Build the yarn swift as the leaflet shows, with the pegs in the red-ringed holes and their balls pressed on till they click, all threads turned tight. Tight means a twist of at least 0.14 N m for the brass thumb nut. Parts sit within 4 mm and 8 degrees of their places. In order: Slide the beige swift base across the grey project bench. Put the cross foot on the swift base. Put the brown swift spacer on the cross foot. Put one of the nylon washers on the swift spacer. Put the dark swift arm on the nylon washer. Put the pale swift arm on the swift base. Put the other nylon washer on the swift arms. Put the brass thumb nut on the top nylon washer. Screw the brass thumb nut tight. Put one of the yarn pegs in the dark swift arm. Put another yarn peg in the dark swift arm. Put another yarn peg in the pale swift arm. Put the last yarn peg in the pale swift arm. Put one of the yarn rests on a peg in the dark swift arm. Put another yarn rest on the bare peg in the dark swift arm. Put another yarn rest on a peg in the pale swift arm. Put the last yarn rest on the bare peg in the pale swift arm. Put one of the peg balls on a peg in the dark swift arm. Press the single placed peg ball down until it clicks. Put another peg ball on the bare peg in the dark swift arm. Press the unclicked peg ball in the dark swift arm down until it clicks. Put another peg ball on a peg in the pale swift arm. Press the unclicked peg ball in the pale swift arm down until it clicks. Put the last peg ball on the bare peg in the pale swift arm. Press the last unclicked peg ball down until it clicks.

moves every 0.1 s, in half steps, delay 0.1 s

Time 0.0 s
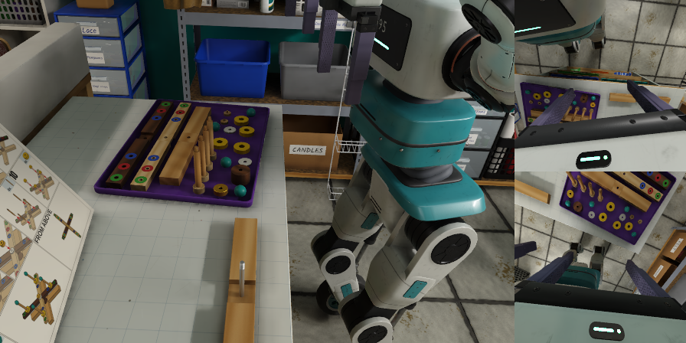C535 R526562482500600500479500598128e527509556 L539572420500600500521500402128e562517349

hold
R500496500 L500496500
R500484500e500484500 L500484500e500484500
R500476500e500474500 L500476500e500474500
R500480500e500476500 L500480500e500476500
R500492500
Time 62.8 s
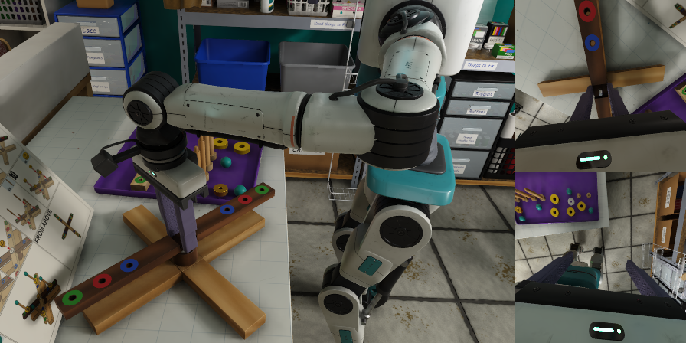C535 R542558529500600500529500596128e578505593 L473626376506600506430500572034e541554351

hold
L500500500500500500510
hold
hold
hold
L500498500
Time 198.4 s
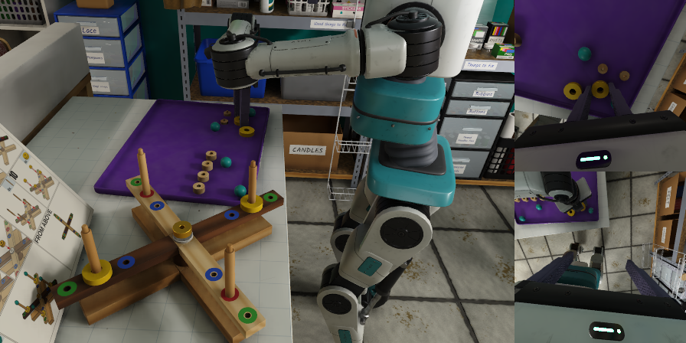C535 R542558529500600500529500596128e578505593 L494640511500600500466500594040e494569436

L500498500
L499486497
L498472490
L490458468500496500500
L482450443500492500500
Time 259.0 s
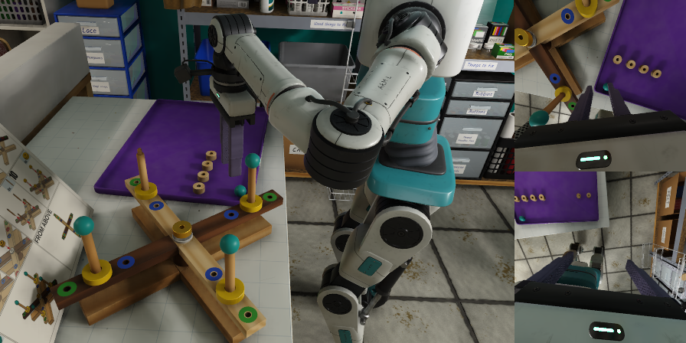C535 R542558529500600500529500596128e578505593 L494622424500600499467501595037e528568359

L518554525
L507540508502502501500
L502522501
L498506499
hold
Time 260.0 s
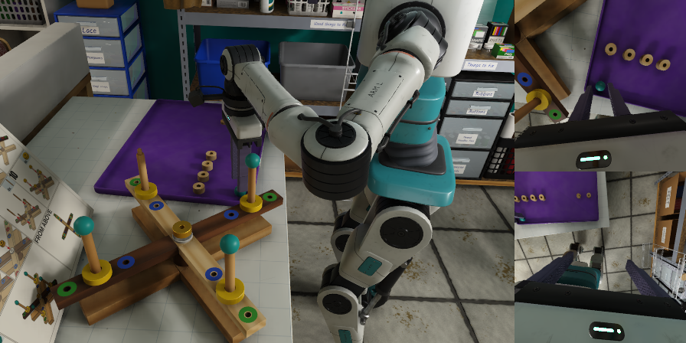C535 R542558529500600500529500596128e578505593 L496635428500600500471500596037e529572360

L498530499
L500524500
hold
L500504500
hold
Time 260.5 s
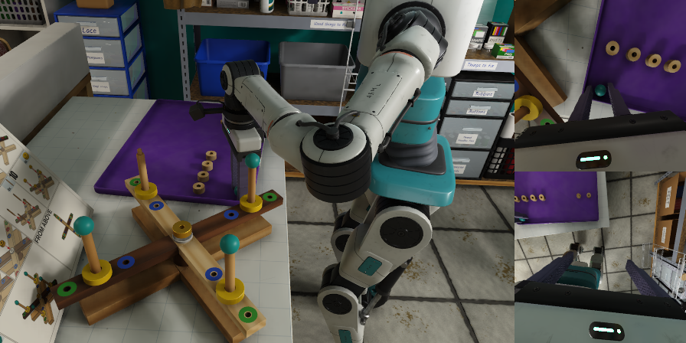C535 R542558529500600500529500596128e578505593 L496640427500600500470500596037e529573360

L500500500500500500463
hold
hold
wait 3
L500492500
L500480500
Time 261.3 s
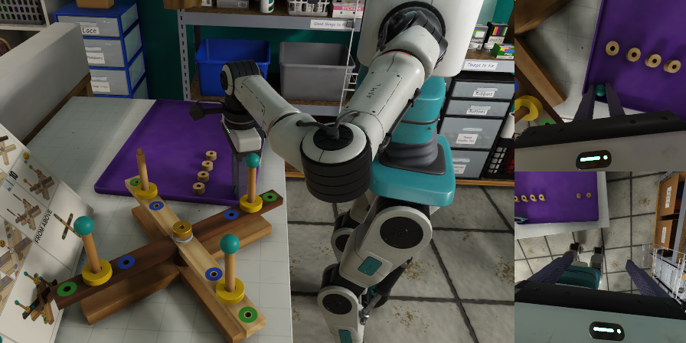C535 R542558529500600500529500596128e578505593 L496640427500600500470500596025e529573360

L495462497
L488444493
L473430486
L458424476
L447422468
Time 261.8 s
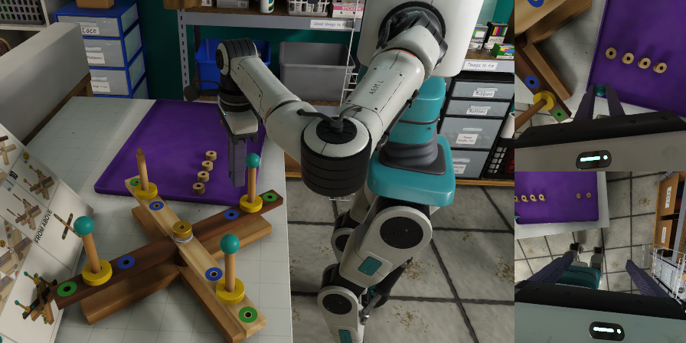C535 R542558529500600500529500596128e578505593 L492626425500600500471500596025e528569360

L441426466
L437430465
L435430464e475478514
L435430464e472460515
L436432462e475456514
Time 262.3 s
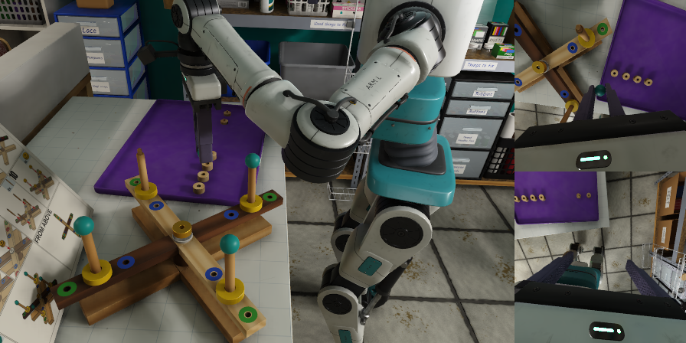C535 R542558529500600500529500596128e578505593 L475605416501600501471500596025e521563363

L435434464e473456517
L435440464499502502500e471458521
L444454468e476470519
L457474475e481484515
L471498482e492490507
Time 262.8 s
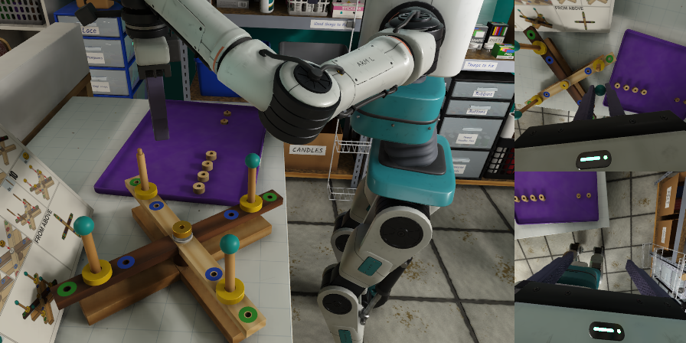C535 R542558529500600500529500596128e578505593 L459590407501600501471500596025e515554368

Re499498502 L484518492e504492497
L495522497e507496495
Le506496497
hold
hold
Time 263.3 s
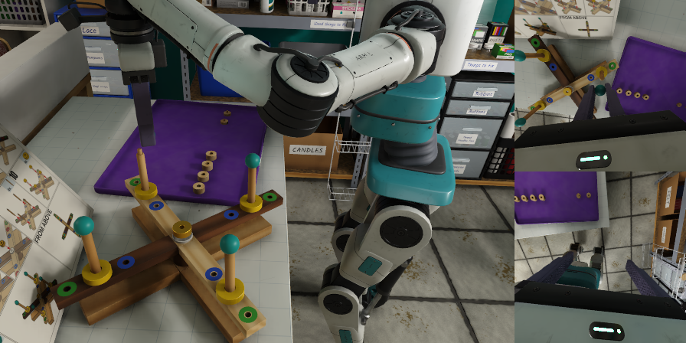C535 R542558529500600500530500596128e578505593 L456593405500600500471500596025e515553368

hold
L487508502
L474516502
L476516503
L487512502
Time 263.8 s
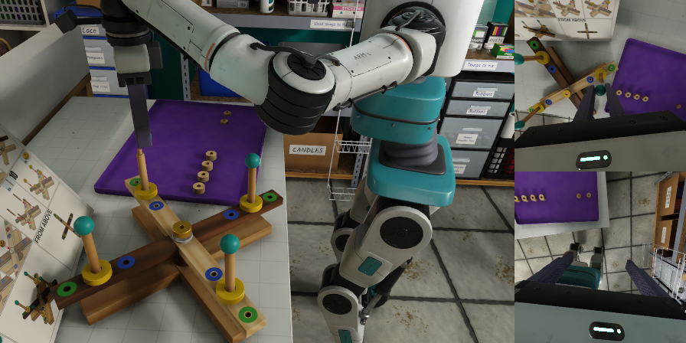C535 R542558529500600500529500596128e578505593 L453595405501600500471500596025e513553370

L496510500
L500508500
L500508500
L500510500
L500510500
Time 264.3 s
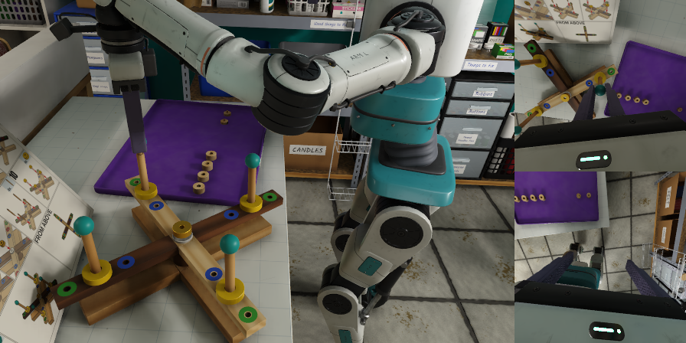C535 R542558529500600500529500596128e578505593 L452597405500600500471500596025e513554370

L500508500
L500508500
L500508500
L500506500
hold
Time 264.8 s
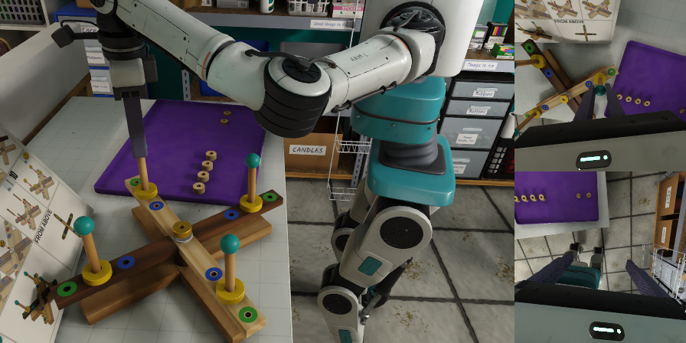C535 R542558529500600500529500596128e578505593 L452600405500600500471500596025e514555369

hold
hold
L500500500500500500512
hold
hold
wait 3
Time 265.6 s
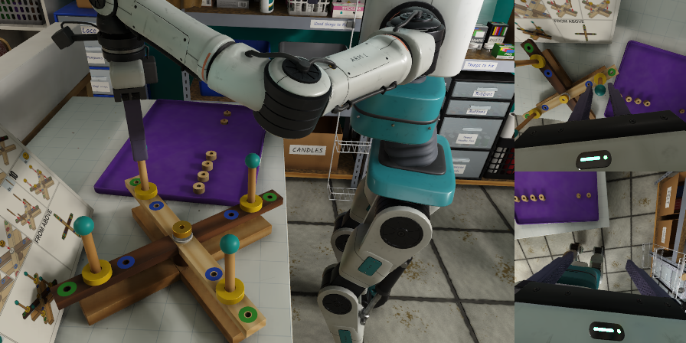C535 R542558529500600500529500596128e578505593 L452600405500600500471500596037e514555369

L500492500
L500480500
L501472498
L501472498
L500480500
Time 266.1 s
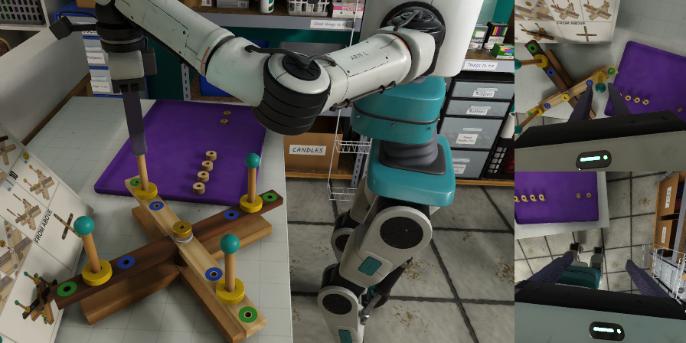C535 R542558529500600500529500596128e578505593 L452595405500600500471500596037e513553370

L500492500
L500498500
L500500500500500500463
hold
L500500500
hold
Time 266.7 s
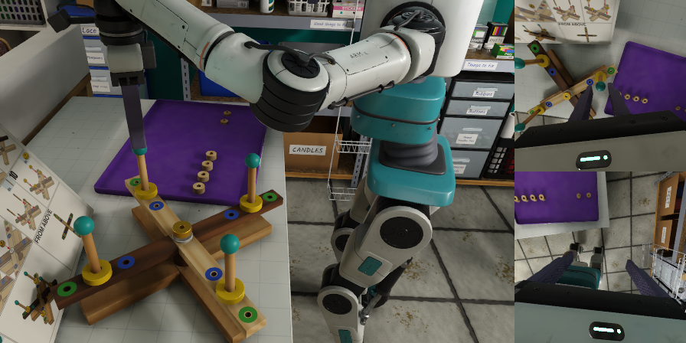C535 R542558529500600500529500596128e578505593 L452594405500600500471500596018e513553370

hold
hold
hold
L499508502
L497516505
L494518506
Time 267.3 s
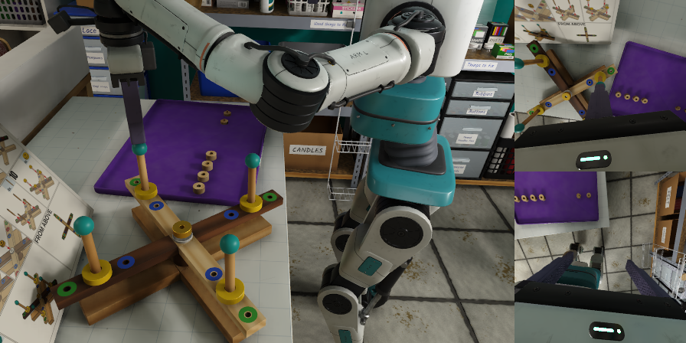C535 R542558529500600500529500596128e578505593 L452595406500600500471500596000e513553370

L494518506
L494520506
L494520506
L494520506
L495524504
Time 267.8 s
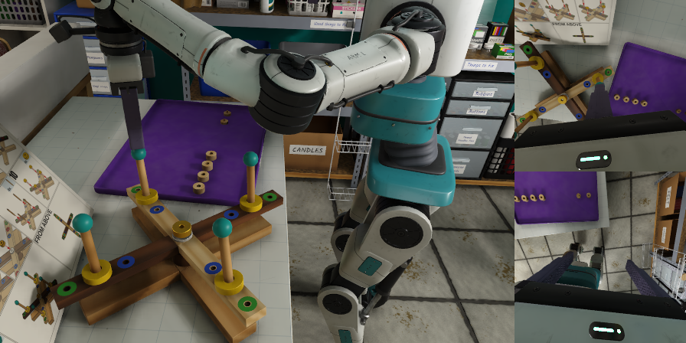C535 R542558529500600500529500596128e578505593 L450599408499600501471499596000e512555371

hold
hold
hold
L502518496
hold
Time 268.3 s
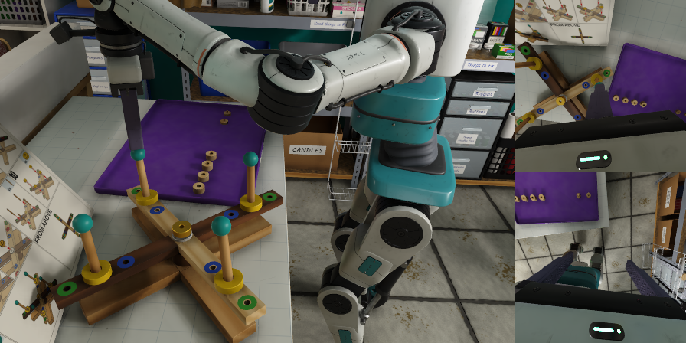C535 R542558529500600500529500596128e578505593 L450599408499600501471499596000e512555371

hold
L504510493
L505502491
L506498489
L506492489
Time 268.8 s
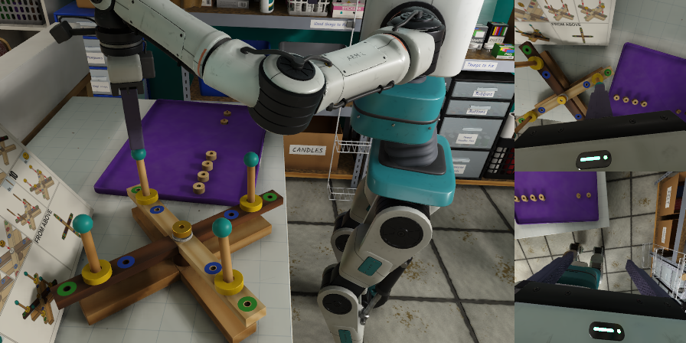C535 R542558529500600500529500596128e578505593 L450598407500600500471500596000e512555371

L506488492
L506484492
L504480493
L503478495
L501474498
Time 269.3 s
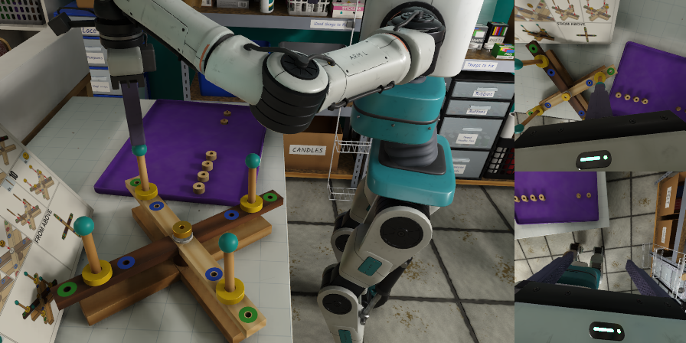C535 R542558529500600500529500596128e578505593 L452594405500600500471500596000e513553370

L502466501e498476504
L500458509e496466507
L495458522500500500540e489464517
L488468548500500500540e477464531
L483480570500500500540e472464540
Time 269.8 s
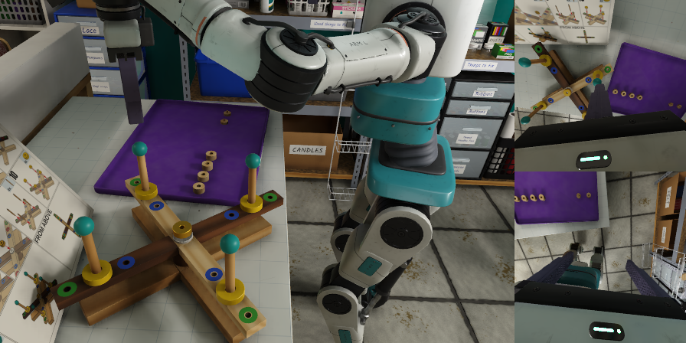C535 R542558529500600500529500596128e578505593 L451584410500600500471500596000e510545374

L482494585500500500540e471462546
L482504590500500500540e471468550
L482508590500500500540
L483508584500500500540
L487508563500500500540
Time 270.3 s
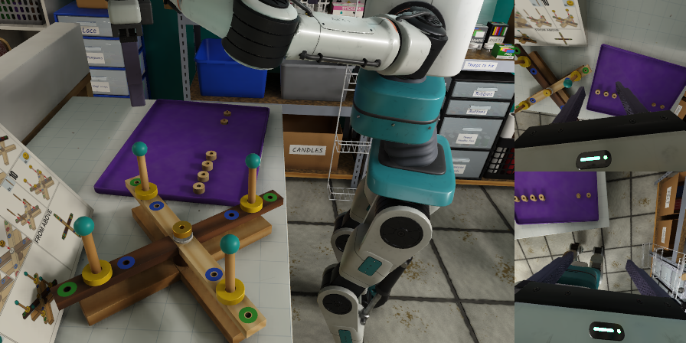C535 R542558529500600500529500596128e578505593 L446584434501600500471500596094e501538389

L489506542502500501533
L494502520
L499500506
hold
hold
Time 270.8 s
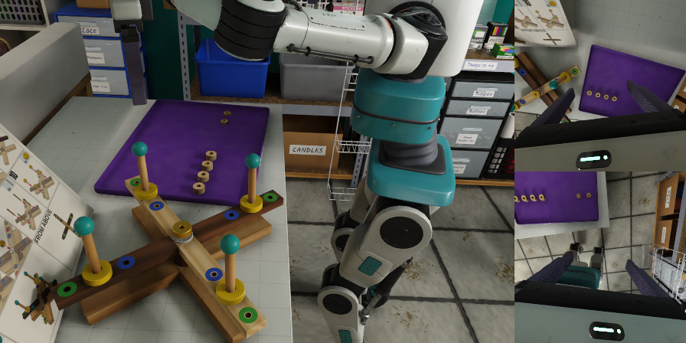C535 R542558529500600500529500596128e578505593 L445585440500600500471500596127e500538393

hold
hold
hold
hold
hold
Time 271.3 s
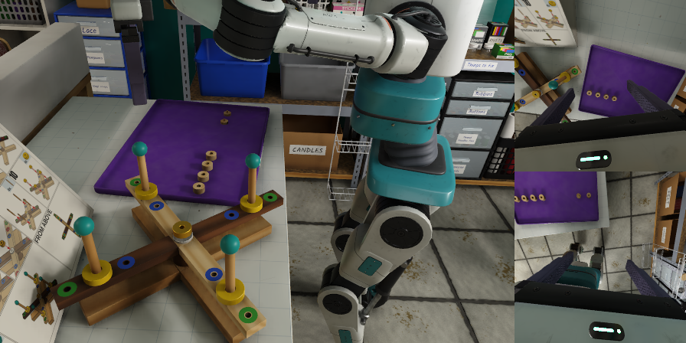C535 R542558529500600500529500596128e578505593 L445585440500600500472500596127e500538393

hold
hold
hold
hold
hold
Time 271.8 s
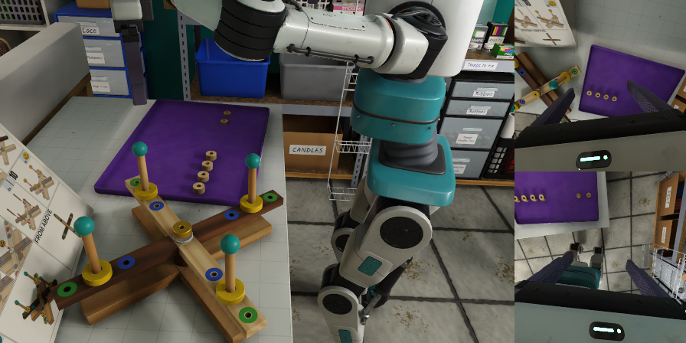C535 R542558529500600500529500596128e578505593 L445585440500600500472500596127e500538393

done
